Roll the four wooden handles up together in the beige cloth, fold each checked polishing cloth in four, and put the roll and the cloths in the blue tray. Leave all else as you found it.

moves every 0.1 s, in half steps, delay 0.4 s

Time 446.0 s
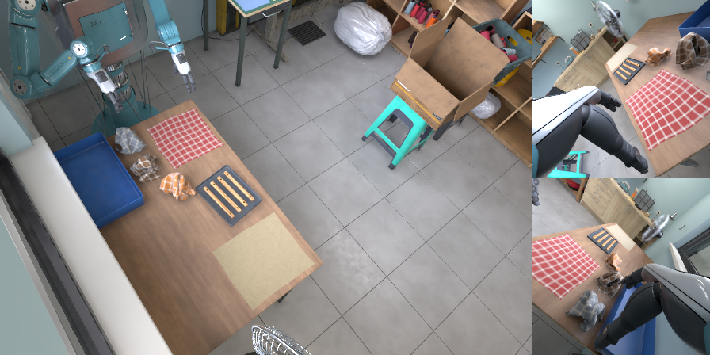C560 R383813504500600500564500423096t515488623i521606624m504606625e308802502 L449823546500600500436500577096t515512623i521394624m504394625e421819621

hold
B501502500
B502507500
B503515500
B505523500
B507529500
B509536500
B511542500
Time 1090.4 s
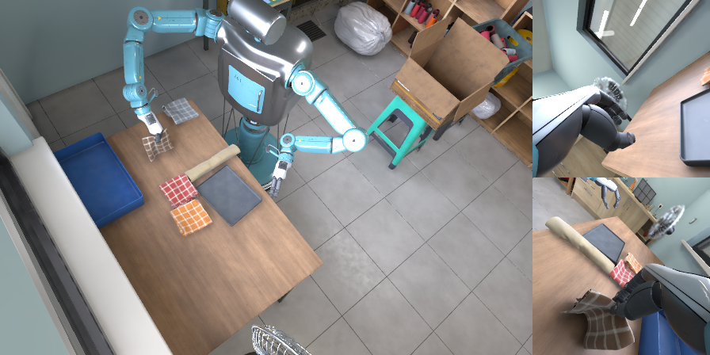C560 R427844483501600499559499419000t514536626i521549625m504550625e408764565 L553847428486577437516564575028t515475625i521432625m504432625e628793465

R476508536492498494500
R476508536490498493500
R475508537490498493500
R473510539490498493500
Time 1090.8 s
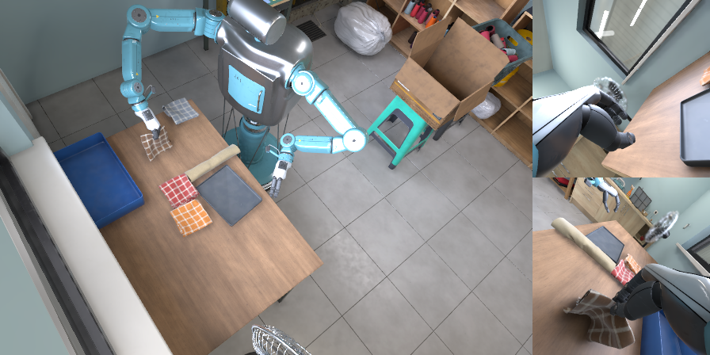C560 R423846489505600493560492420000t514536626i521549625m504550625e405769574 L553847428486577437516564575028t515475625i521432625m504432625e628793465

R473510539489498491500
R472510540490500490500
R472510540489500491500
R472512540488498490500
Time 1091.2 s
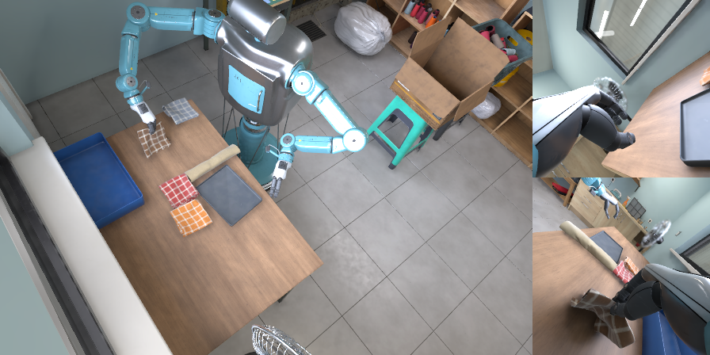C560 R418848497510598486560483422000t514536625i521549625m504550625e403775585 L553847428486577437516564575028t515475625i521432625m504432625e628793465

R473514539488498490500
R473514536488500490500
R473514536488502490500
R475516534488500490500
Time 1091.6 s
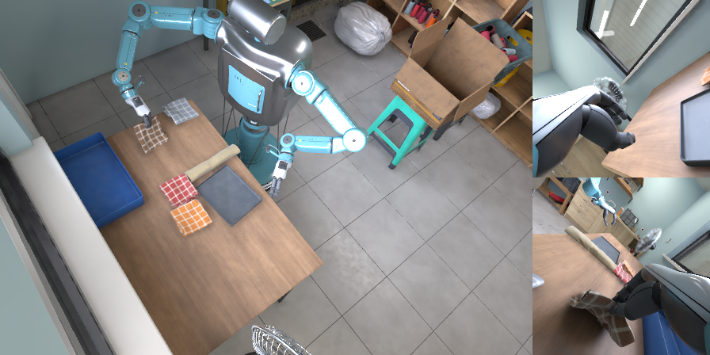C560 R412850505517596478559472425000t514536625i521549625m504550625e403781594 L553847428486577437516564575028t515475625i521432625m504432625e628793465

R478516532486500491500
R480514529489500491500
R482514528490500493500
R482514525492500494500
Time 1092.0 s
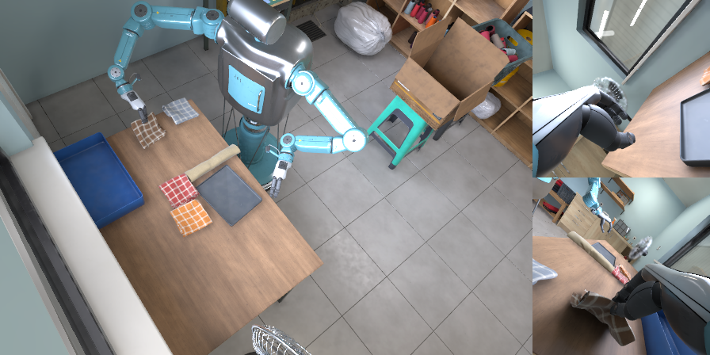C560 R407853513525592469557460428000t514536625i521549625m504550625e404786600 L553847428486577437516564575028t515475625i521432625m504432625e628793465

R484514523492500494500
R485512519493500495500
R487512518495500494500
R488512519495500494500
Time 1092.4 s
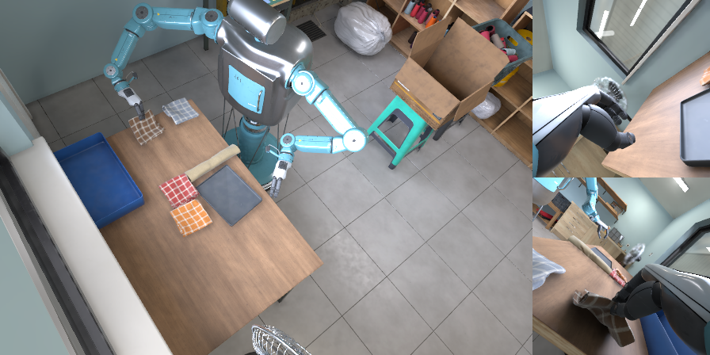C560 R403856519530587462554452431000t514536625i521549625m504550625e405790602 L553847428486577437516564575028t515475625i521432625m504432625e628793465

R492508512
hold
hold
hold
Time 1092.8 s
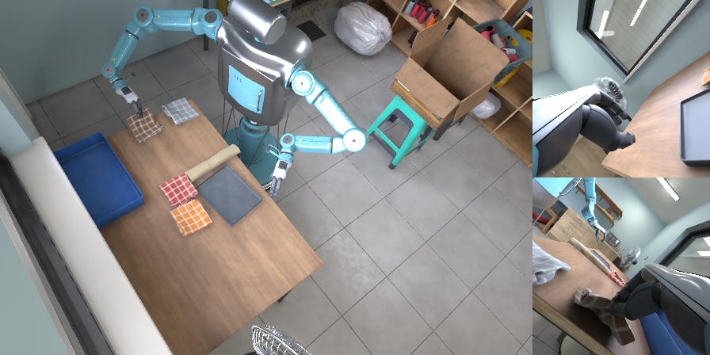C560 R400858523533584457552446434000t514536625i521549625m504550625e406792602 L553847428486577437516564575028t515475625i521432625m504432625e628793465

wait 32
R497506503496500498500
R497514506494500497500
R495522507495500494500
R495524507492500494500
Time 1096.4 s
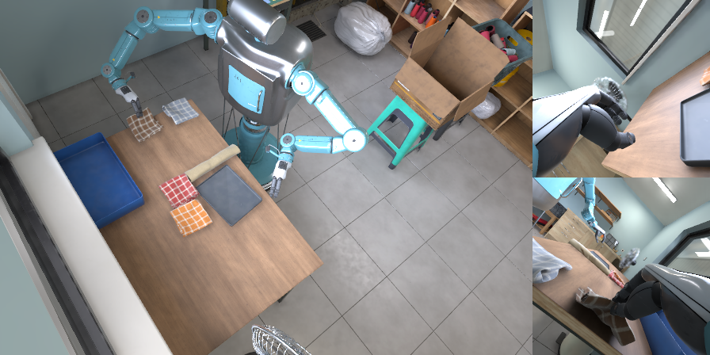C560 R400859523533584457552446434000t514536625i521549625m504550625e406793602 L553847428486577437516564575028t515475625i521432625m504432625e628793465

R494526508492500494500
R495526507490500493500
R497526506490500493500
R497526506492500494500
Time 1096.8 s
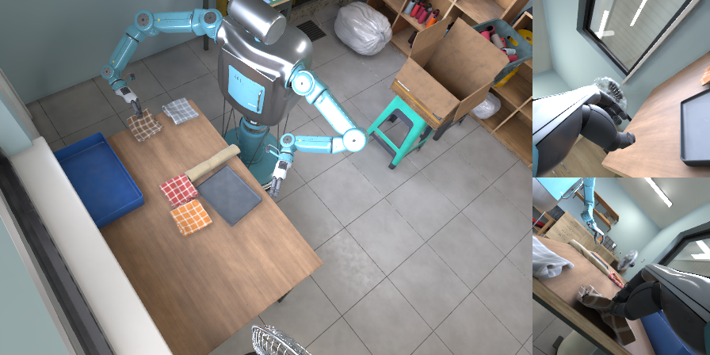C560 R399863525537580452549440437000t514536625i521549625m504550625e406797600 L553847428486577437516564575028t515475625i521432625m504432625e628793465

R498520504495500494500
R500516503496500496500
R501510501
hold
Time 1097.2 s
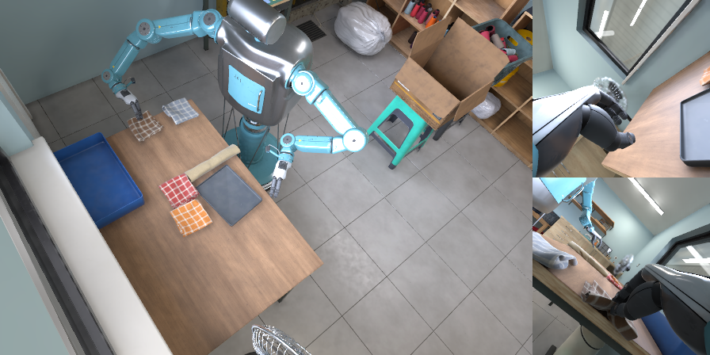C560 R398868526540575448546434441000t514536625i521549625m504550625e408804594 L553847428486577437516564575028t515475625i521432625m504432625e628793465

hold
hold
hold
hold
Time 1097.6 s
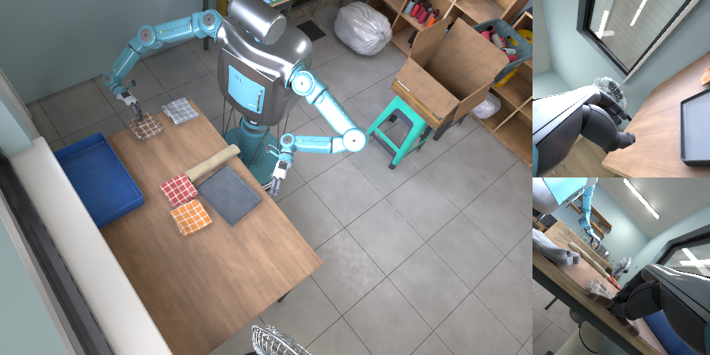C560 R398870526542573446545432442000t514536625i521549625m504550625e409807592 L553847428486577437516564575028t515475625i521432625m504432625e628793465

hold
Rt504525490i499486494
Rt503515494i500495497m500501498
Rt503500498i502510501m500511500
Rt503491499i502516500m500515500
Rt502488500i501516500m500514501
Ri500510500m500507501
Rt500496500i500503500
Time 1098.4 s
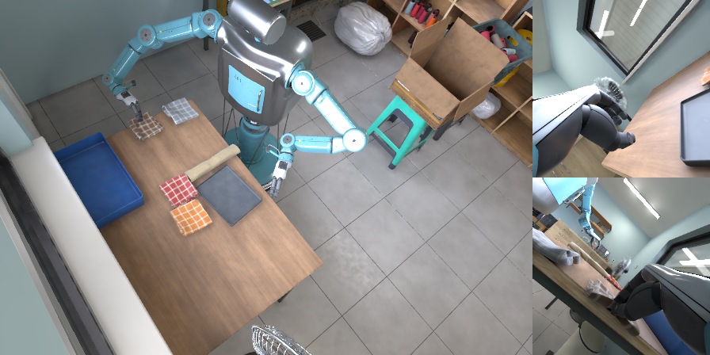C560 R398870526542573446545432442000t514538624i521552626m504554624e409807592 L553847428486577437516564575028t515475625i521432625m504432625e628793465

hold
hold
hold
hold
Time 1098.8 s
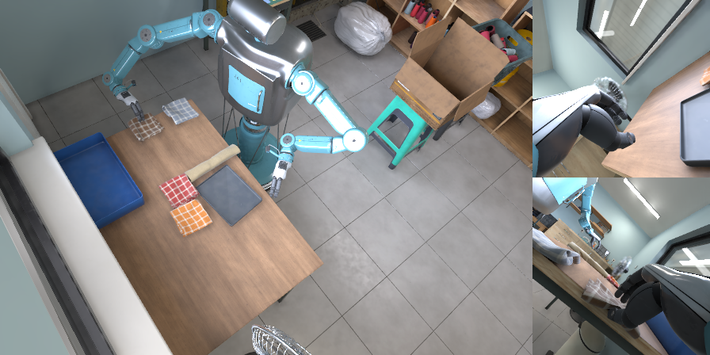C560 R398870526542573446545432442025t516527624i521567625m504567626e409807592 L553847428486577437516564575028t515475625i521432625m504432625e628793465

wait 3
R491500511
R484498521
R481496526499500499500
R482494530
R490492539
R500488547
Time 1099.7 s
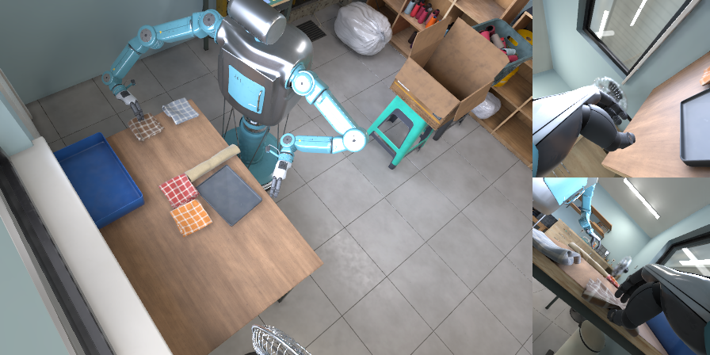C560 R396869529542573446545432442025t515527624i521567625m504567626e409807592 L553847428486577437516564575028t515475625i521432625m504432625e628793465

R512486546
R521488540499500499500
R525490536497500497500
R528492536
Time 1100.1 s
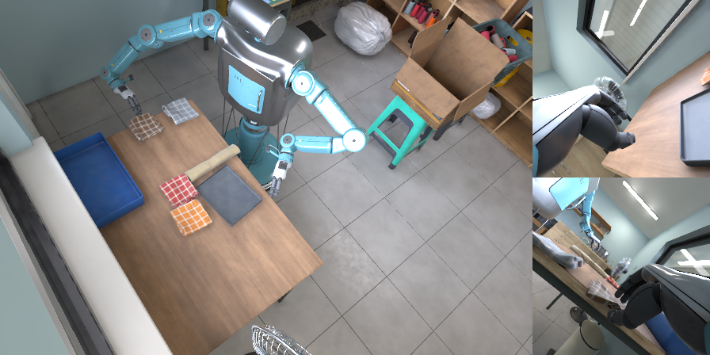C560 R394868536542573446545431443025t515527624i521567625m504567626e409806597 L553847428486577437516564575028t515475625i521432625m504432625e628793465

R530494535499500499500
R531496531497500500500e502476531
R530496527
R525498521499500499500
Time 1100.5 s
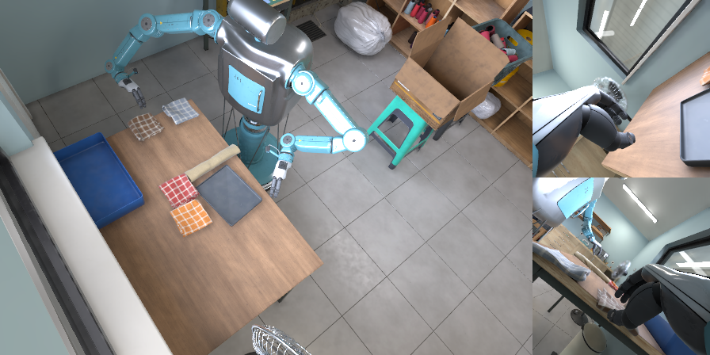C560 R400866545543572445544430443025t515527624i521567625m504567626e409801608 L553847428486577437516564575028t515475625i521432625m504432625e628793465

R515500513
hold
hold
R500500500
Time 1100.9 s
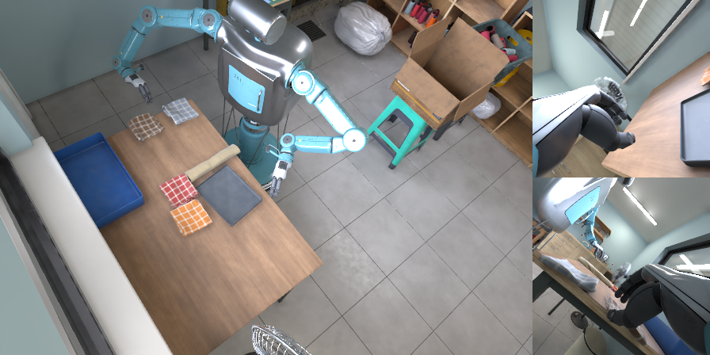C560 R406865550543571444544429444025t515527624i521567625m504567626e410796614 L553847428486577437516564575028t515475625i521432625m504432625e628793465

R503500503499500499500t500499501i500501500m500501500
R514504512496500496500
R527508524493500493500t500499500
R541512533489498491500
R549514539486498491500
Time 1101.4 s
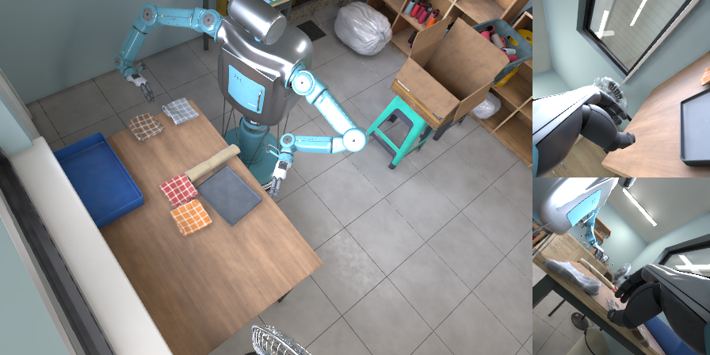C560 R407865551543571444543429444025t515527624i521567625m504567626e410796615 L553847428486577437516564575028t515475625i521432625m504432625e628793465

R554518537485500490500
R553520533486500488500
R550520525488500490500
R542516516490500493500
